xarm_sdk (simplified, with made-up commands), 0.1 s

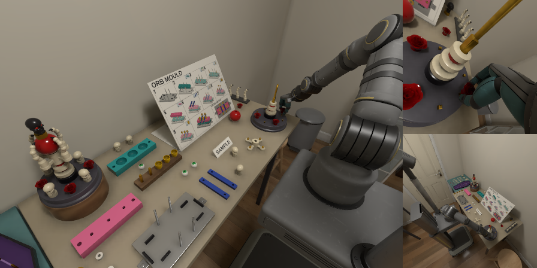R 350 -406 855, 0 -2 -100, 80 -60 1, 7, tips 13 25 103, 13 51 104, 6 38 53. Base. Camera 112 489 1400, 50 -59 -64, -76 -65 0
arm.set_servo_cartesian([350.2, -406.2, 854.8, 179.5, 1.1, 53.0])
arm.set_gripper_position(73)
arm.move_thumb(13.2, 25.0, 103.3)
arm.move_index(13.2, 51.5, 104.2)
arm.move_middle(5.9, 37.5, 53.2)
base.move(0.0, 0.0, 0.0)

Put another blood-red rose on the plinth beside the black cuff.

arm.set_servo_cartesian([349.7, -406.5, 842.5, 179.5, 1.2, 53.0])
arm.set_gripper_position(0)
arm.move_thumb(14.0, 32.4, 101.5)
arm.move_index(14.0, 44.9, 102.4)
arm.move_middle(5.8, 37.1, 53.5)
